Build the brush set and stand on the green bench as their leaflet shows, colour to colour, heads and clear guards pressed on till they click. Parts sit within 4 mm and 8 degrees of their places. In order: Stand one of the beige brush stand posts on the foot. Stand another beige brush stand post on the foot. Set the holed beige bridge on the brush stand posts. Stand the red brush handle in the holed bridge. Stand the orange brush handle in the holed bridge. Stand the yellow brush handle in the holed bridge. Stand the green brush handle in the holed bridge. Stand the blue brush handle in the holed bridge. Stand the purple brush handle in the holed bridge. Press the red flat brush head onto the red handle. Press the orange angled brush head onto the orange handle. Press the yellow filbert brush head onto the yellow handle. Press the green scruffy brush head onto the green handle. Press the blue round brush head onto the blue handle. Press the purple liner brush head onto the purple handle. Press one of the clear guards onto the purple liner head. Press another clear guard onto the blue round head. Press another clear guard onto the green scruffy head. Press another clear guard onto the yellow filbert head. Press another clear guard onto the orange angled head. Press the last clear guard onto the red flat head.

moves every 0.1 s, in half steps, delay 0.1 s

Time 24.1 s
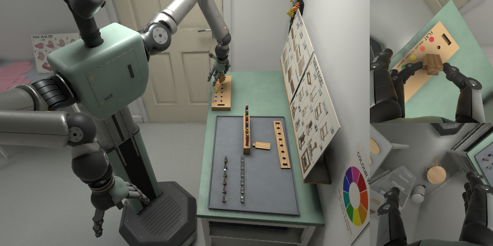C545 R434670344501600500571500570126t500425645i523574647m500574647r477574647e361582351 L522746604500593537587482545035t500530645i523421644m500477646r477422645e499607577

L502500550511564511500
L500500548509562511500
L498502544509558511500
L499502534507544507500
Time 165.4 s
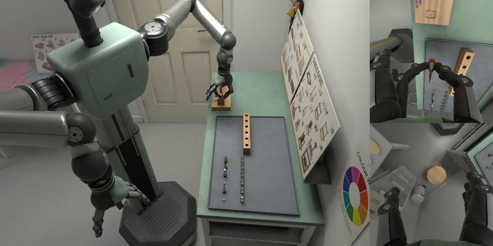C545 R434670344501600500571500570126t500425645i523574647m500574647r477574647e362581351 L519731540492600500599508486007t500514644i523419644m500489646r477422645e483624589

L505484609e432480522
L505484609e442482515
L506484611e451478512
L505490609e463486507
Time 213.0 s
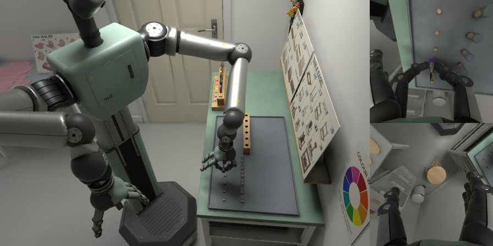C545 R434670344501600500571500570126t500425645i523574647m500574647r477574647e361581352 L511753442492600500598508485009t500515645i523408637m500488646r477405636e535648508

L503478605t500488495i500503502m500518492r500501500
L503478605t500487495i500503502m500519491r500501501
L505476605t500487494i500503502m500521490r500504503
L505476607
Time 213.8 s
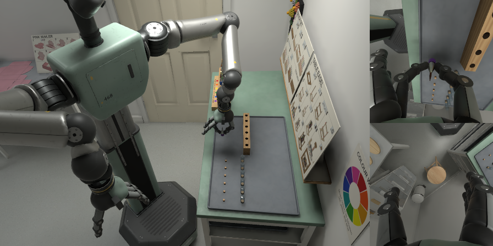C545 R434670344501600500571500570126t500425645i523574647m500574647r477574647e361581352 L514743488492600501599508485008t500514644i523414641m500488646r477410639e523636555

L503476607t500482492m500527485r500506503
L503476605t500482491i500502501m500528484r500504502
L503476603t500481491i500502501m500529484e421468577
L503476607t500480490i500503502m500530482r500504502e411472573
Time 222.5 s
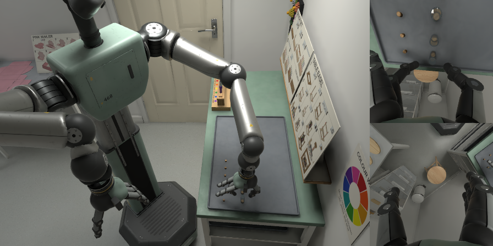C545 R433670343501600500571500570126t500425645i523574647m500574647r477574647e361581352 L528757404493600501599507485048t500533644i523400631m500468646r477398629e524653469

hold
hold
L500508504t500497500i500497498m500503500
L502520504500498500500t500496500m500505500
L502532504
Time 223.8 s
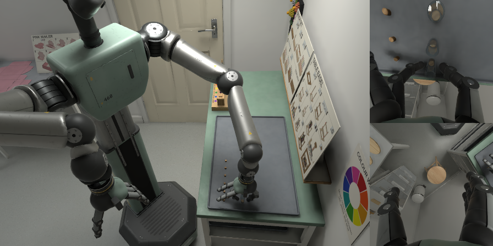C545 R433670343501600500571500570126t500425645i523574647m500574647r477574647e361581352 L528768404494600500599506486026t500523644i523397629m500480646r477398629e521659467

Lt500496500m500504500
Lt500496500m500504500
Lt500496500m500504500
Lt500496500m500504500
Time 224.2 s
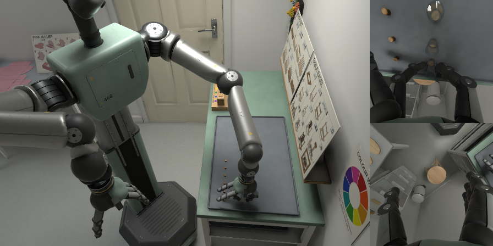C545 R434670343501600500571500570126t500425645i523574647m500574647r477574647e361581352 L528768404494600500599506486017t500519644i523397629m500484646r477398629e521659467

Lm500500501
Lt500497499i500501501m500507497
Lt500488495i500505504m500522490r500505504
Lt500480490i500506505m500533481r500506505
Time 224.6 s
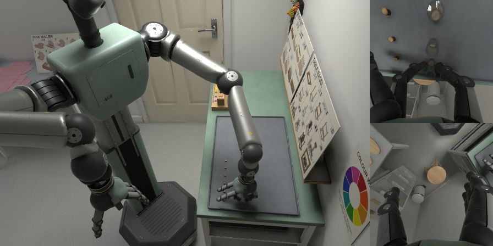C545 R434670343501600500571500570126t500425645i523574647m500574647r477574647e361581352 L528768404494600500599506486014t500517644i523398630m500486646r477398630e521659467

Lt500478489i500506505m500534480r500506505
L500496502t500477489i500506505m500534480r500506505
L500482504i500506505r500507505
L499464506i500507505r500507505e512476503
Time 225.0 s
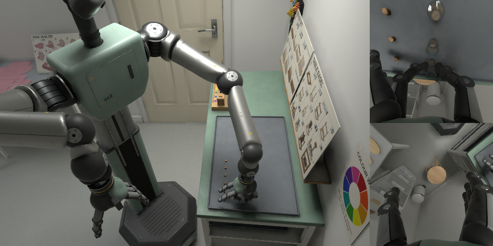C545 R433670343501600500571500570126t500425645i523574647m500574647r477574647e361581352 L528767404494600500599506486011t500516644i523405636m500487646r477405636e522658468

L498440518i500507504r500507504
L497422538i500504503m500535479r500507504
L494434564i500505503r500507504
L492460590r500507504
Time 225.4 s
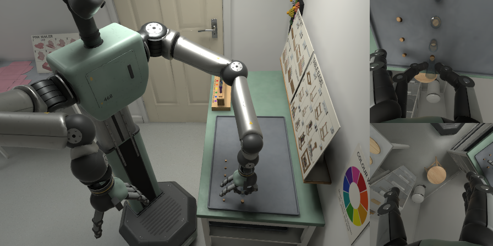C545 R433671343501600500571500570126t500425645i523574647m500574647r477574647e361581352 L528754409495600500599505486011t500515644i523412640m500487646r477414641e530650479

L491482604i500501501
L493494606i500501501
L493496608
L491494606i500498498r500501500
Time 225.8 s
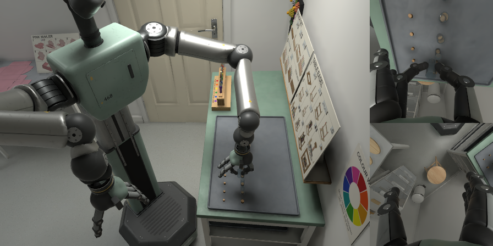C545 R434670344501600500571500570126t500425645i523574647m500574647r477574647e361581352 L527750432495600500599505486011t500515644i523414642m500487646r477420644e535648502

L491492606
L491488606r500501500
L491486606500500498500e492478592
L491486606e486474591
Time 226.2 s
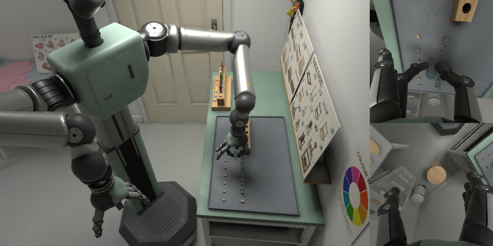C545 R434670343501600500571500570126t500425645i523574647m500574647r477574647e361581352 L525748455495600500599505486011t500515644i523416643m500487646r477421645e535644524

L491484606
L491482604
L491478604502500500500
L491476604
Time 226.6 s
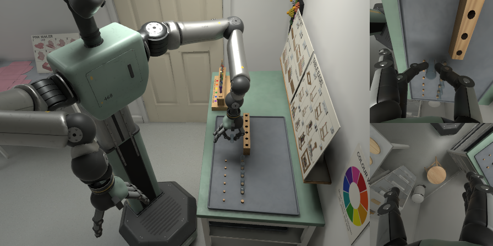C545 R434670344501600500571500570126t500425645i523574647m500574647r477574647e361581351 L524745478495600500599504486011t500515644i523417643m500487646r477421645e528638546

L491474604
L491472604
L491470602500500498500
L491470600
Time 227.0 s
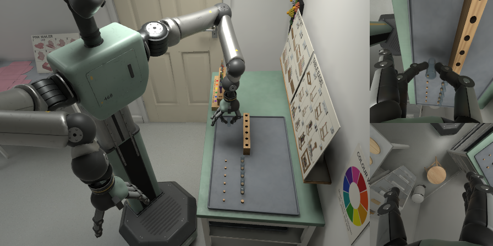C545 R434670344501600500571500570126t500425645i523574647m500574647r477574647e361581351 L523739500496600500599504486011t500515644i523417643m500487646r477421645e515630567

L489468599e421470573
L491464600e414472567
L491464598e408468562
L491462598e409468550
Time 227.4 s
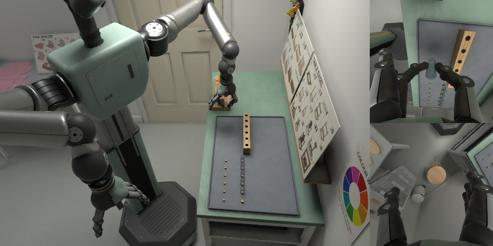C545 R434670344501600500571500570126t500425645i523574647m500574647r477574647e361581352 L521732523496600500599504486011t500515644i523417643m500487646r477421645e495623583

L489462597e408472542
L489460599
L492460596500500498500
L491458598
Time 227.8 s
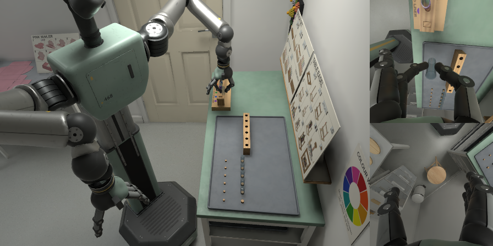C545 R434670344501600500571500570126t500425645i523574647m500574647r477574647e361581352 L520723544497600500599503486011t500515644i523417643m500487646r477421645e474616591

L490464591e431476512
L491472584e445484507
L493492560
L497508538
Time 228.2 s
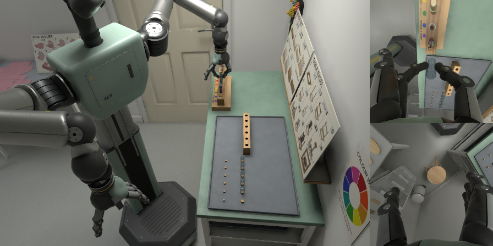C545 R434670344501600500571500570126t500425645i523574647m500574647r477574647e362581351 L518717563497600499599503486011t500515644i523417643m500487646r477421645e462611593

L499510516
hold
L496498500502500498500
hold
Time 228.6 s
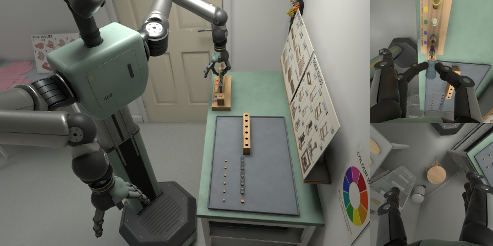C545 R434670344500600500571500570126t500425645i523574647m500574647r477574647e362581351 L519719566497600500599503486011t500515644i523417643m500487646r477421645e461611593

hold
hold
hold
hold
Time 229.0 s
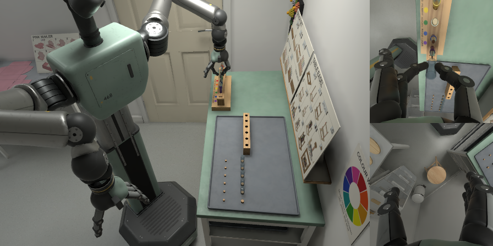C545 R434670344501600500571500570126t500425645i523574647m500574647r477574647e362581351 L518718566498600500599502486011t500515644i523417643m500487646r477421645e461611593

L498498498
L496498498
hold
hold
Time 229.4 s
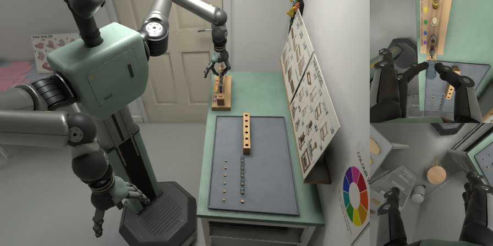C545 R434670344500600500571500570126t500425645i523574647m500574647r477574647e362581351 L518718566498600500599502486011t500515644i523417643m500487646r477421645e461611593

hold
L498506500
L498514500
L498516500
L496516500
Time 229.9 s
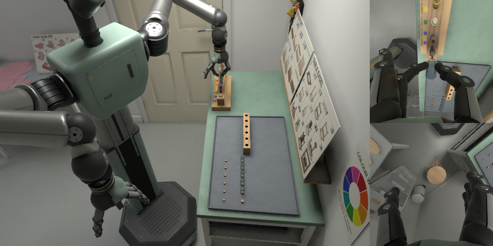C545 R434670344501600500571500570126t500425645i523574647m500574647r477574647e362581351 L519721566498600500599502486011t500515644i523417643m500487646r477421645e462612593

L496522500
L498528500
L498530502e508518503
L498528502
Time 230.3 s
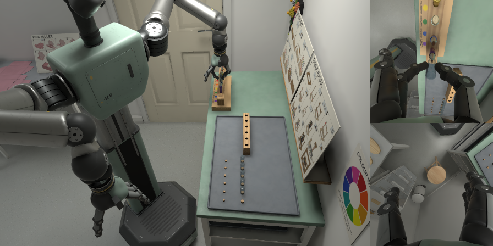C545 R434670344501600500571500570126t500425645i523574647m500574647r477574647e362581351 L518726566498600500599502486011t500515644i523417643m500487646r477421645e464615593

L498524500
L496518500
L496514500
L496514500
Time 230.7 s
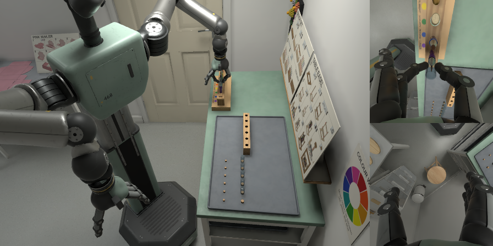C545 R434670344501600500571500570126t500425645i523574647m500574647r477574647e362581351 L519732566498600500599502486011t500515644i523417643m500487646r477421645e466617593

L498514500
L498516502
L498516502
hold
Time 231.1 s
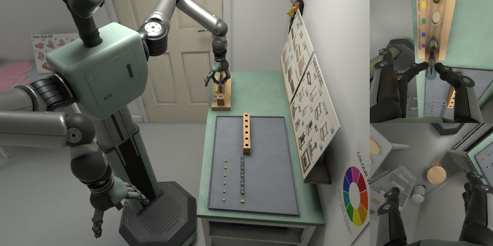C545 R433671343501600500571500570126t500425645i523574647m500574647r477574647e362581351 L518733566498600500599502486010t500515643i523417643m500487645r477421645e467617593

hold
hold
L498510504t500489496i500497498m500519492
L498506502t500499500i500499500m500501500
L498504502t500501500m500501500
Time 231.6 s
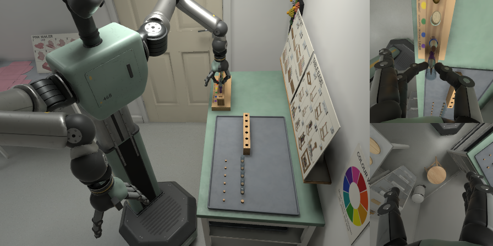C545 R433671343501600500571500570126t500425645i523574647m500574647r477574647e362581351 L518733566498600500599502486012t500516644i523417644m500486646r477421645e467617593

L498502502m500501500
L496498502t500501500m500501500
L496492500t500501500m500499500r500498499
L496478500t500506500i500496497m500494499r500494497
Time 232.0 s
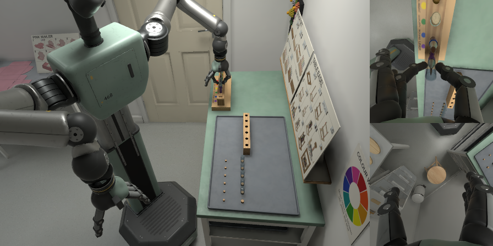C545 R434670344500600500571500570126t500425645i523574647m500574647r477574647e362581351 L518733566498600500599502486016t500518644i523416643m500484646r477421645e467617593

L496462498t500512501i500489493m500489500r500487493e486492501
L497448492t500514501i500486490m500487500r500486492e482488500
L500444482t500513501m500488501r500487491e490486499
L502470458t500507500i500491493m500493500r500489492
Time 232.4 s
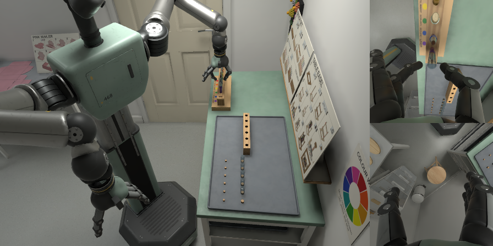C545 R434670344501600500571500570126t500425645i523574647m500574647r477574647e362581352 L518723564498600500599502486041t500530645i523404635m500471646r477407636e463614593

L504506430i500494495r500492493
L508530410r500495496
L509538402500500502500t500501500
L507542400i500499499r500496497e590536476
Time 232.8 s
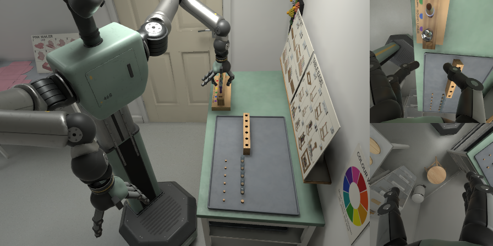C545 R434670344500600500571500570126t500425645i523574647m500574647r477574647e362581351 L520727546497600501599503486047t500533645i523398630m500468646r477400631e477618590

L505540400r500497497e591538468
L503536402e596532456
L505536402e599532446
L505536398e600534436
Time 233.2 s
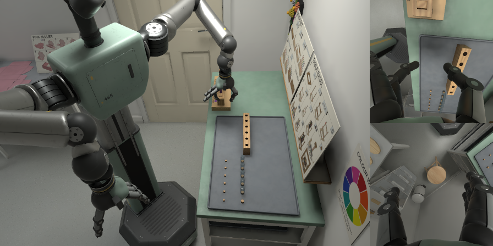C545 R434670344501600499571500570126t500425645i523574647m500574647r477574647e361581352 L522736524497600501599503486048t500533645i523399630m500468646r477397629e498625581

L507532400500500502500i500498498
L507530398
L505530396
L505526398
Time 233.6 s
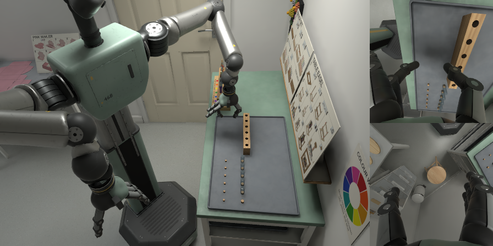C545 R434670344500600500571500570126t500425645i523574647m500574647r477574647e361581352 L523744502495600501599505486048t500533645i523399631m500468646r477397629e518633563

L505524398
L505522396e557528401
L505520394e552522392
L507516394500500502500
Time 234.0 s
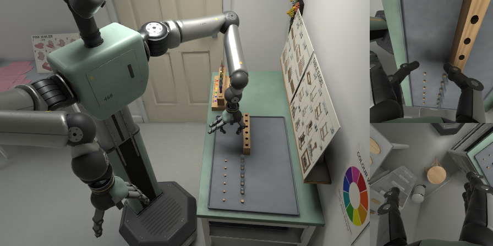C545 R434670344501600499571500570126t500425645i523574647m500574647r477574647e361581352 L525749478496600501599505486048t500533645i523399631m500468646r477397629e530639541

L507514396
L505512396
L505510394
L505508394
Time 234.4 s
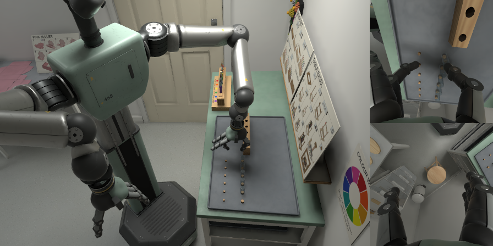C545 R434670343500600500571500570126t500425645i523574647m500574647r477574647e361581352 L527753455494600501599506486048t500533645i523399631m500468646r477397629e536644518

L507506396498500500500
L507504394
L507504396500500500500
L507504398
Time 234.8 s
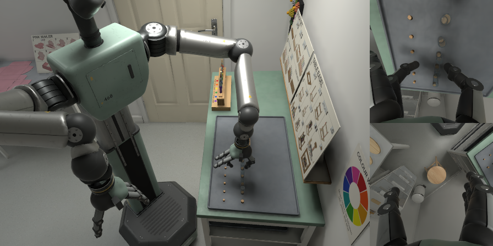C545 R434670343501600500571500570126t500425645i523574647m500574647r477574647e361581352 L528754431494600501599506486048t500533645i523399631m500468646r477397629e535648496

L506506406
L504512430498500500500
L501514460
L499508484
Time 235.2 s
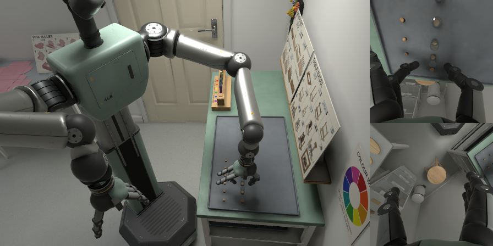C545 R433671343501600500571500570126t500425645i523574647m500574647r477574647e361581352 L529757415493600501599507486048t500533645i523399631m500468646r477397629e530650480

Le497494486
hold
hold
L500508504t500499500i500498498m500501500
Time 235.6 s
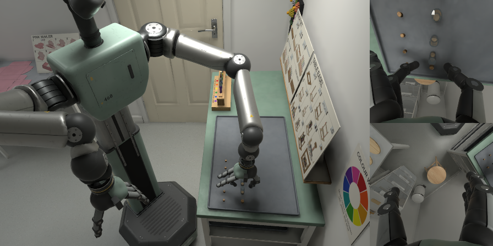C545 R434670343501600500571500570126t500425645i523574647m500574647r477574647e361581352 L529757415493600501599507486048t500533645i523399631m500468646r477397629e530649479

L500520504t500495500m500505500
L500532504500500498500
L500540502t500495500i500498498m500504500
L500534502t500495500m500504500
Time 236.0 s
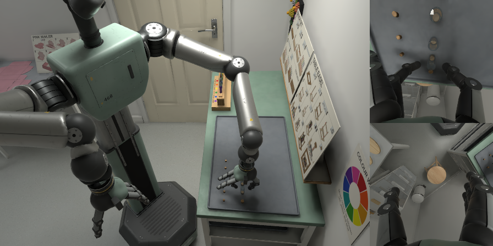C545 R434670343501600500571500570126t500425645i523574647m500574647r477574647e361581352 L530764415494600501599506486039t500529645i523400631m500473646r477397629e528653477

L500524504t500495500m500504500
L498512502t500495500m500504500
Lt500496500m500504500
Lt500496500m500504500
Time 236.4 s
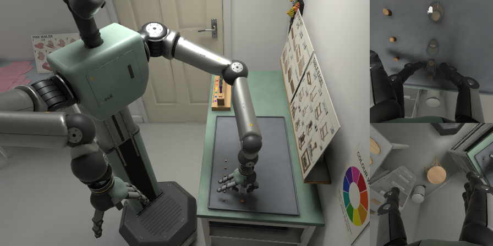C545 R434670343501600500571500570126t500425645i523574647m500574647r477574647e361581352 L530768415494600501599506486029t500524645i523400632m500477646r477397629e527655477

Lt500496500m500504500
Lt500496500m500504500
Lt500496500m500504500
Lt500496500m500504500
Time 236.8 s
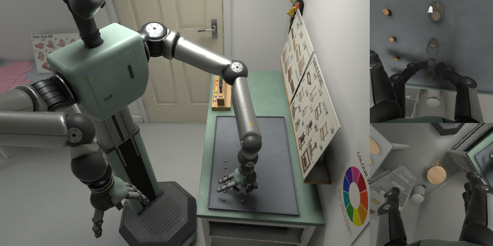C545 R434670343501600500571500570126t500425645i523574647m500574647r477574647e361581352 L530768415494600501599506486020t500520645i523400632m500482646r477397629e527655477

Lt500496500m500504500
Lt500496500m500504500
Lt500498500m500501500
Lt500492497i500499499m500513495r500503503
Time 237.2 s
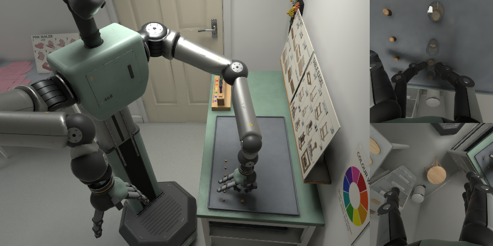C545 R434670343501600500571500570126t500425645i523574647m500574647r477574647e361581352 L530767415494600501599506486015t500517645i523400632m500484647r477397629e527655477

Lt500484493i500502501m500526487r500506505
Lt500477488i500505504m500535479r500506505
Li500506504m500533480r500506505
Lt500477488i500504503m500533481r500506505
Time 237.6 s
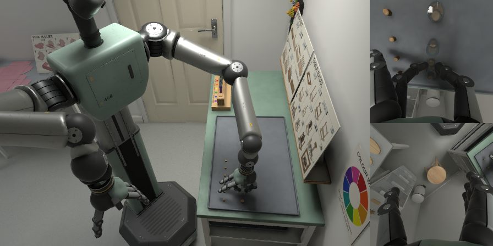C545 R434670343501600500571500570126t500425645i523574647m500574647r477574647e361581352 L530767415494600501599506486011t500515644i523408638m500487645r477403634e527655477

Li500502502r500506505
L498498504r500507505
hold
L500498504i500501501
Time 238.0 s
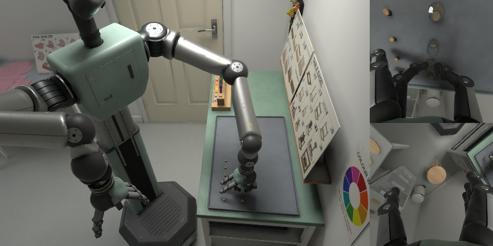C545 R434670343501600500571500570126t500425645i523574647m500574647r477574647e361581352 L529767415494600501599506486011t500515644i523410639m500486645r477410640e527655477

Li500502501r500503502
hold
hold
L500482504
